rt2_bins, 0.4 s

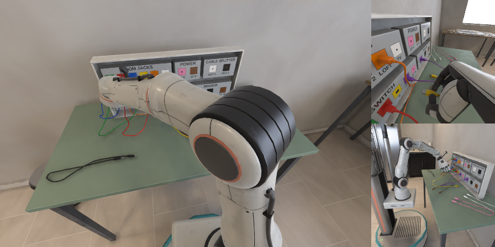R 608 204 113, 52 4 -86, 7 -100 -1, 1, tips 25 51 154, 26 81 157, 9 64 89, -14 61 80, -31 59 72. Base. Camera 23 150 583, 71 -7 -70, -10 -100 0

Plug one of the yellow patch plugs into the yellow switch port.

0 142 138 114 129 127 126 254 128 128 128 128 128 128 128 128 128 128 128 128 128 128 128 128 128 128
